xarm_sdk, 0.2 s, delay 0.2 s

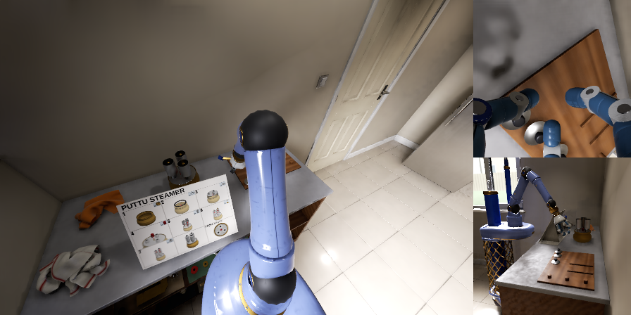R 573 -148 153, 48 -13 -86, 45 -81 38, 30, tips 0 -23 147, 20 11 147, -20 11 147. Base. Camera 15 116 785, 66 -31 -68, -42 -91 0
arm.set_servo_cartesian([573.0, -148.2, 153.1, 156.5, -19.5, 37.0])
arm.set_gripper_position(182)
arm.move_thumb(0.0, -23.1, 146.6)
arm.move_index(20.4, 11.4, 147.1)
arm.move_middle(-20.1, 11.4, 146.5)
base.move(0.0, 0.0, 0.0)

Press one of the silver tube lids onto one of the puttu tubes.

arm.set_servo_cartesian([533.3, -202.9, 110.4, 163.0, -16.7, 23.8])
arm.set_gripper_position(183)
arm.move_index(20.5, 11.5, 147.1)
arm.move_middle(-19.9, 11.7, 146.5)
